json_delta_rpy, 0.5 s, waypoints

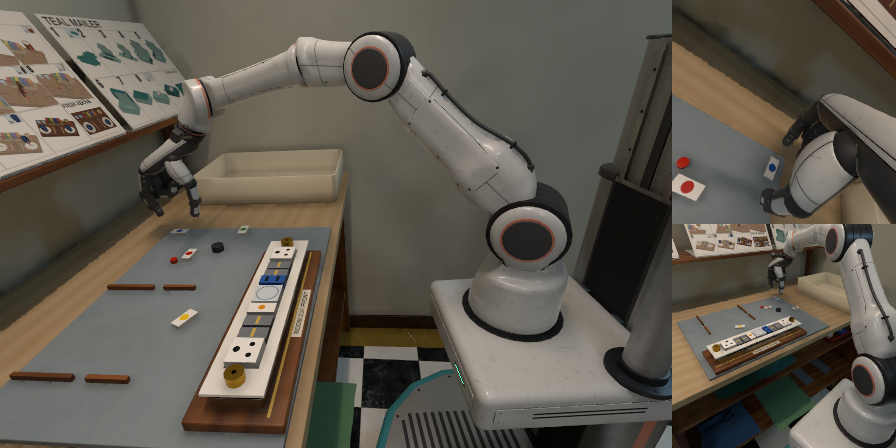R 783 -305 86, -1 0 -100, 99 -17 -2, 50, tips 22 16 177, 22 113 176, 9 62 105, -14 57 94, -30 56 85. Base. Camera 371 519 429, 1 -90 -45, -100 2 -6

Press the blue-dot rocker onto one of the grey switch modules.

{"arm": {"position": {"x": 10.3, "y": -18.0, "z": -52.0}, "rotation": {"roll": -0.1, "pitch": -0.7, "yaw": 0.4}, "grip": 0.22, "thumb": {"thumb_x": 1.1, "thumb_y": 14.2, "thumb_z": -18.2}, "index": {"index_x": 1.7, "index_y": -11.1, "index_z": -19.3}, "middle": {"middle_x": 0.0, "middle_y": -0.1, "middle_z": 0.0}, "little": {"little_x": -0.5, "little_y": -0.1, "little_z": -0.6}}}
